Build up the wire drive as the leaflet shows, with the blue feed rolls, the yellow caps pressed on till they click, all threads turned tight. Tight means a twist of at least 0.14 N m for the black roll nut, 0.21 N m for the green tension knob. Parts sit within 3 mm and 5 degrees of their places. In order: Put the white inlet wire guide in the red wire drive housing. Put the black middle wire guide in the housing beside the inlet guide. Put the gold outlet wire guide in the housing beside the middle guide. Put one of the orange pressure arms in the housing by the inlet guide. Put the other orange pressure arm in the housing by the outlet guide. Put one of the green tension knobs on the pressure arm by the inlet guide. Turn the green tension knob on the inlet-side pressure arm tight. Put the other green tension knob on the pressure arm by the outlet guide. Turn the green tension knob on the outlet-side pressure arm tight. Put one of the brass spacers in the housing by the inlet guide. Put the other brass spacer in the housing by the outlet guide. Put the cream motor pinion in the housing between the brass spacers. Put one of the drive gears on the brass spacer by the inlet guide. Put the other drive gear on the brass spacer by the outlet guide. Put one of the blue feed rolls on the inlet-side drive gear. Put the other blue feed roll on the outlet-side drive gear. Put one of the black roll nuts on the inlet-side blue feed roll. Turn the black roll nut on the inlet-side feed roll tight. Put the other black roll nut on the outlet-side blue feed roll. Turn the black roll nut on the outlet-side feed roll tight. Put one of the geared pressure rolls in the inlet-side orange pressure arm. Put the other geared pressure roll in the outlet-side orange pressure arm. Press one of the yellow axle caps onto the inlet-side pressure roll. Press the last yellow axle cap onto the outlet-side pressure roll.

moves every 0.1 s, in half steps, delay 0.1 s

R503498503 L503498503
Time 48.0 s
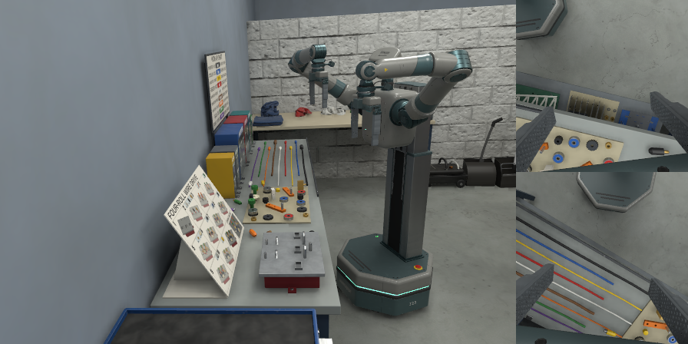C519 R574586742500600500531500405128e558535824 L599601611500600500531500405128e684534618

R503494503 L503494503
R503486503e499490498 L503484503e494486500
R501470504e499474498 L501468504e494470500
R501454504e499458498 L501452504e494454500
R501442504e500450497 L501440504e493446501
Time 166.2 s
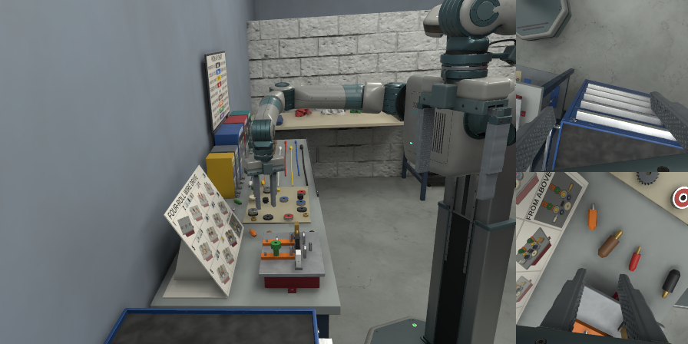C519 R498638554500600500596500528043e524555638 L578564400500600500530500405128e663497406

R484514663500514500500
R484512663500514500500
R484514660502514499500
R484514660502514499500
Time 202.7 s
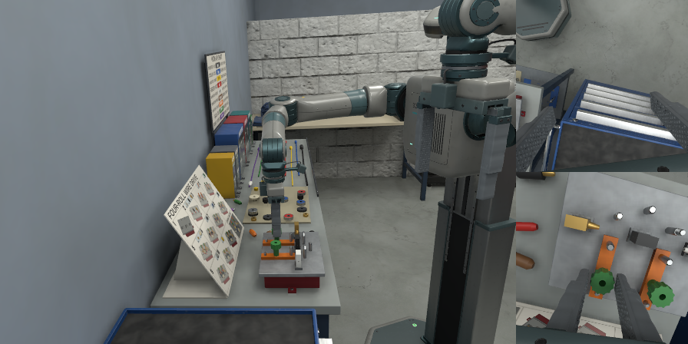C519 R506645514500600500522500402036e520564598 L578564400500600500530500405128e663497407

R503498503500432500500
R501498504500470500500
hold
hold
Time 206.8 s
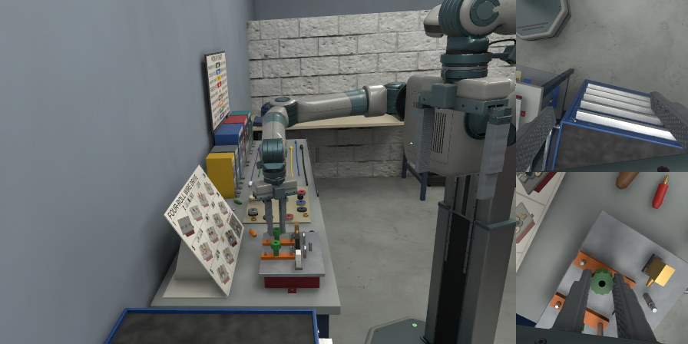C519 R506645514500600500595500531029e520565598 L578564400500600500530500405128e663497407

R501498504500500500510
R501498504500498500507
hold
hold
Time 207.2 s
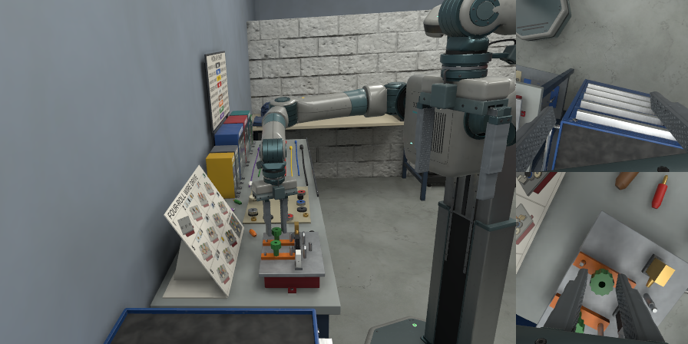C519 R506645515500600500595500531036e520565598 L578564400500600500530500405128e663497407

R503498500500492500500
R503498500500456500500
R501498502500412500500
R501498502500380500500
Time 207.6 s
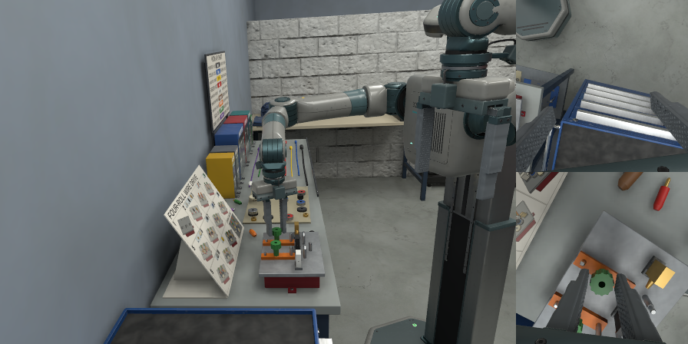C519 R506645514500600501590500544036e520565598 L578564400500600500530500405128e663497407

R503498503499368498500
R503498503499366498500
R503498503498364501500
R500498503498364501500
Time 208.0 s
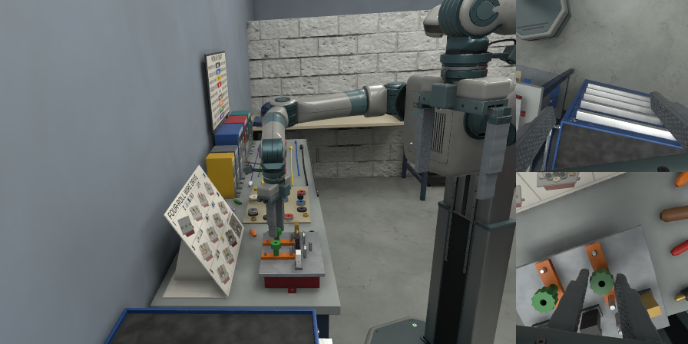C519 R506645514501600500535499594036e520565598 L578564400500600500530500405128e663497407

R501498502498362501500
R500498503500364500500
R503498503500364500500e500496494
R503498503500364500500
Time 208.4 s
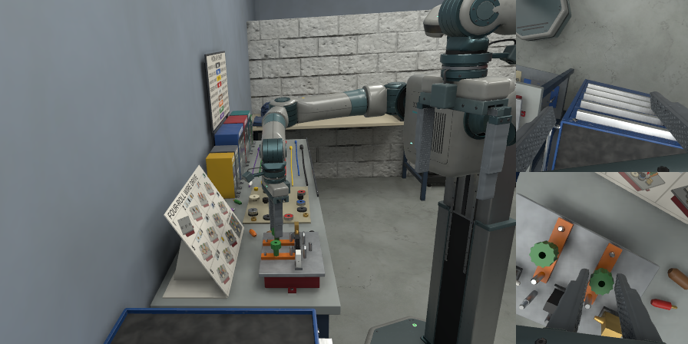C519 R506645514500600500456500590036e520565598 L578564400500600500530500405128e663497407

R503496503500362500500
R501498502500364500500
R501498502500364500500
R501498502500364500500
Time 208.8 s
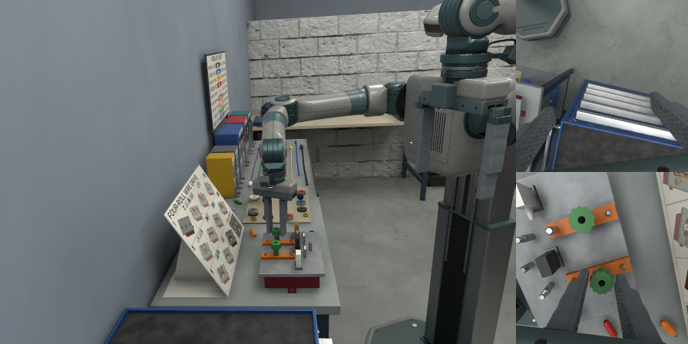C519 R506645514500600500405500531036e520564598 L578564400500600500530500405128e663497407

R503498503500364500500
R503498503500364500500
R501498504500364500500
R500498503500362500500
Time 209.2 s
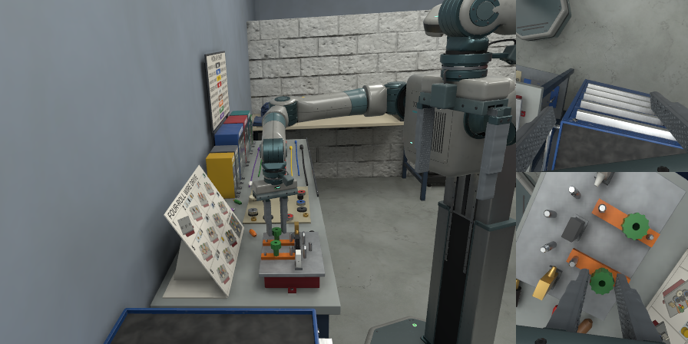C519 R506645514500600500412500453036e520564598 L578564400500600500530500405128e663497407

R500498503500362500500
R501498502500364500500
R503498503500364500500
R503498503500364500500
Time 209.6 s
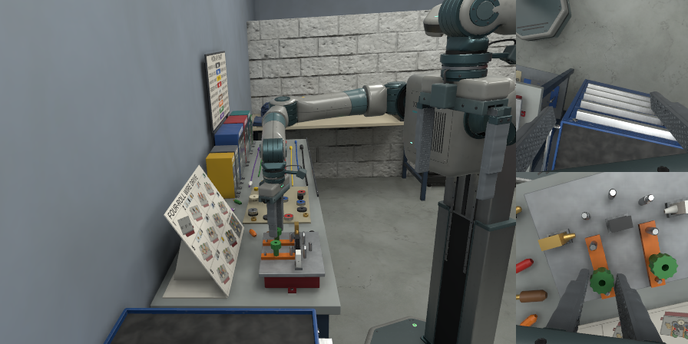C519 R506645514500600500473500404036e520564598 L578564400500600500530500405128e663497407

R503498503500364500500
R503498503500364500500e500494494
R501498504500370500500
R500498503500408500500
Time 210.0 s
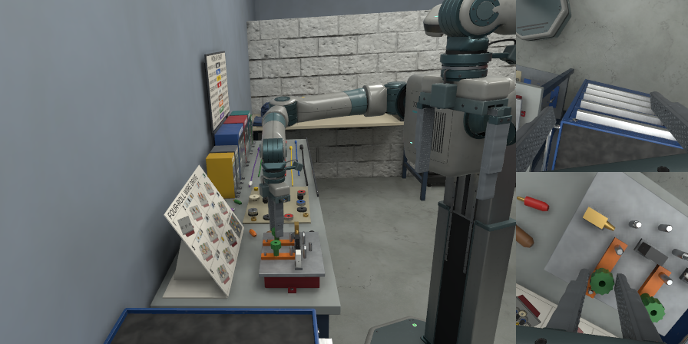C519 R506645514500600500551500414036e520563598 L578564400500600500530500405128e663496406

R501498502500450500500
hold
hold
hold
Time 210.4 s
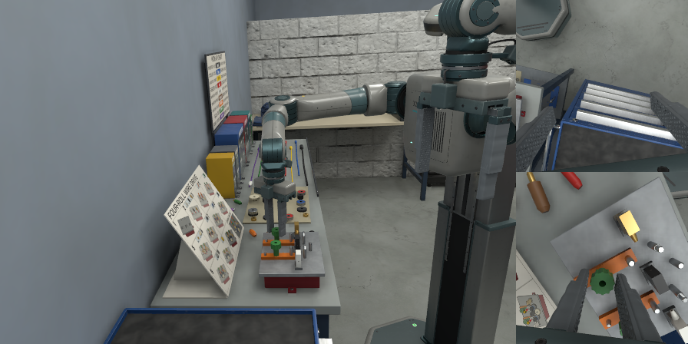C519 R506645514500600500575500434036e520563598 L578564400500600500530500405128e663496406

R501498504500502500464
hold
hold
hold
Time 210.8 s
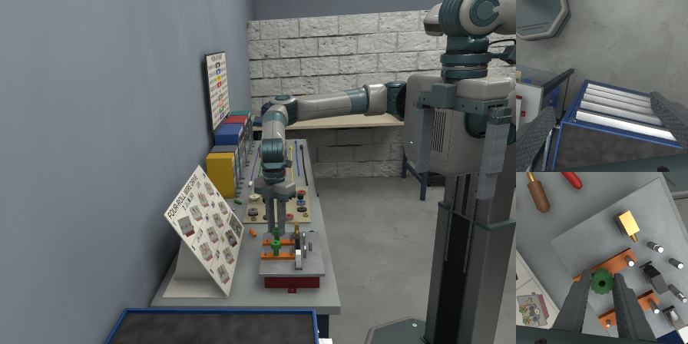C519 R506645514500600500574500433029e520563598 L578564400500600500530500405128e663496406

R501498504500506500500
R501498504500542500500
R501498504500586500500
R501498504500618500500
R501498504500630500500
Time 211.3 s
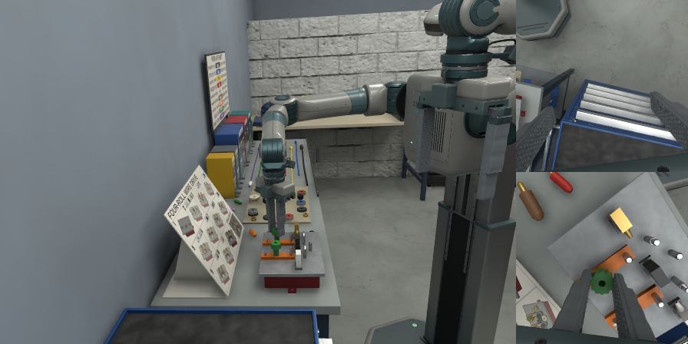C519 R506645514500600500552500415029e520564598 L578564400500600500530500405128e663496406

R501498504500632500500
R501498504500632500500
R501498504500634500500e499500490
R501498504500634500500
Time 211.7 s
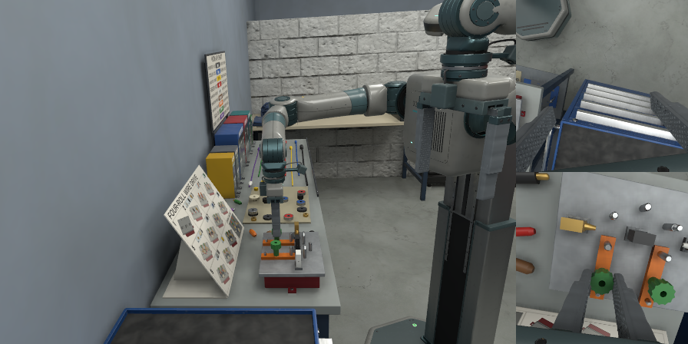C519 R506645514500600500478500403029e520564598 L578564400500600500530500405128e663496407

R501498504500634500500
R501498504500634500500
R501498504500634500500
R501498504500634500500
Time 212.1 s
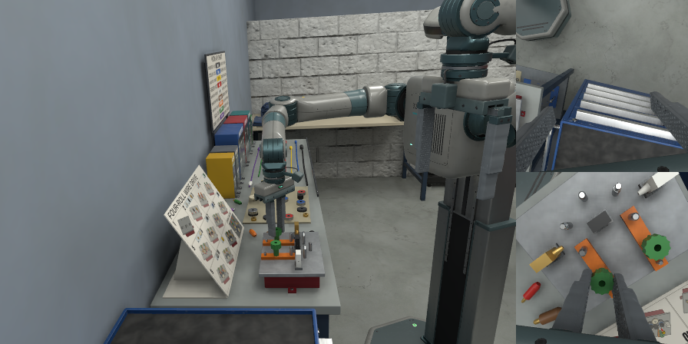C519 R506645514500600500415500447029e520564598 L578564400500600500530500405128e663497407

R501498504500632500500
R501498504500632500500
R501498504500632500500e501500492
R501498504500634500500
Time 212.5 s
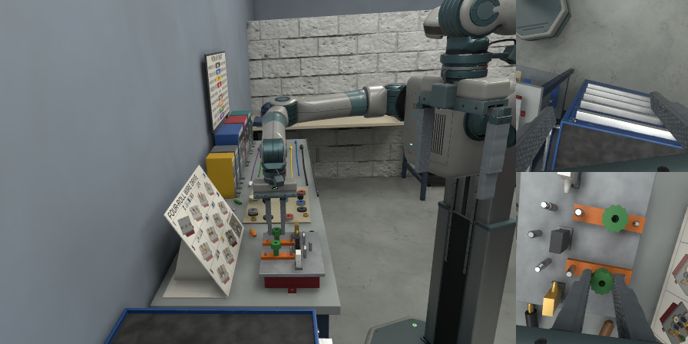C519 R506645514500600500403500522029e520564598 L578564400500600500530500405128e663497407

R501498504500634500500
R501498504500634500500
R501498504500634500500
R501498504500634500500
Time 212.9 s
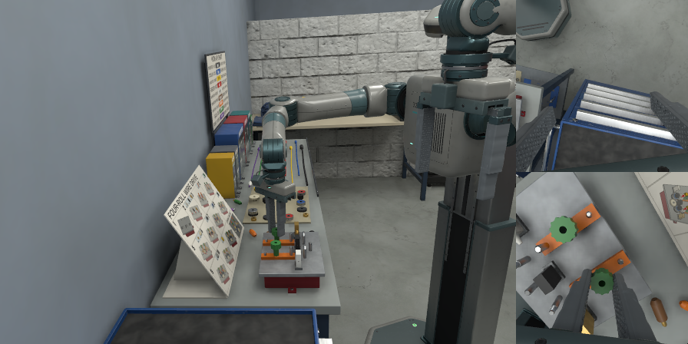C519 R506645514500600500447500585029e520565598 L578564400500600500530500405128e663497407

R501498504500632500500
R501498504500632500500e500500494
R501498504500632500500
R501498504500630500500
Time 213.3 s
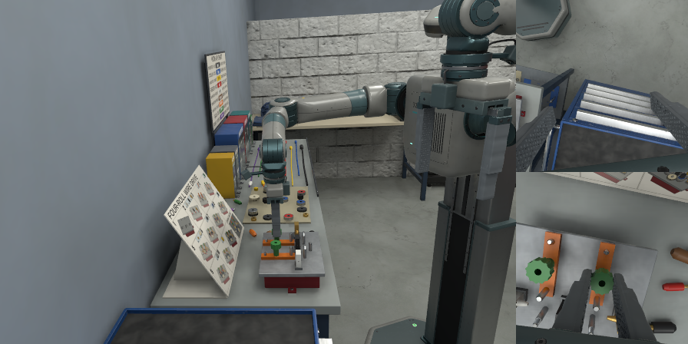C519 R506645514500600500522500598029e520565598 L578564400500600500530500405128e663497407

R501498504500614500500
R501498504500592500500
R501498504500568500500
R501498504500550500500
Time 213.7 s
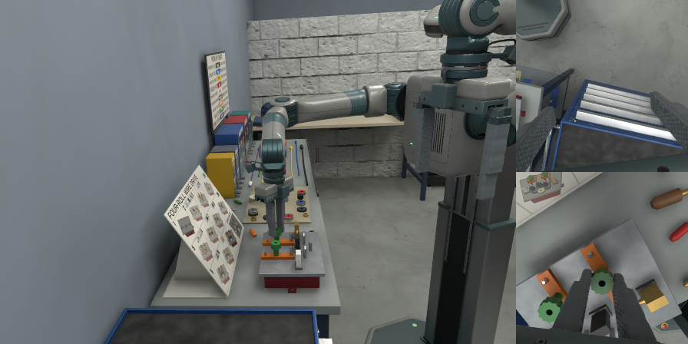C519 R506645514500600500576500565029e520565598 L578564400500600500530500405128e663497407

R501498504500530500500
hold
hold
hold
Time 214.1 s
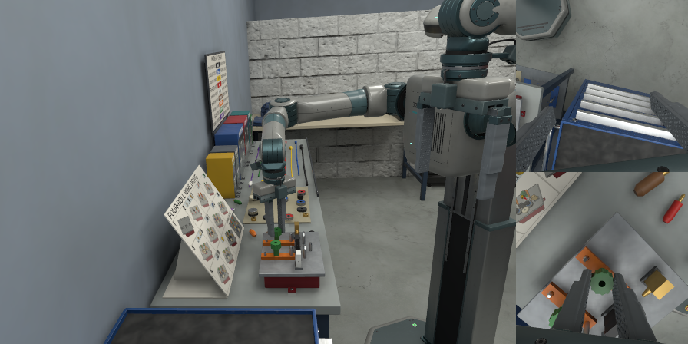C519 R506645514500600500585500552029e520565598 L578564400500600500530500405128e663497407

R503498503500504500511
hold
R501498502
R501498502
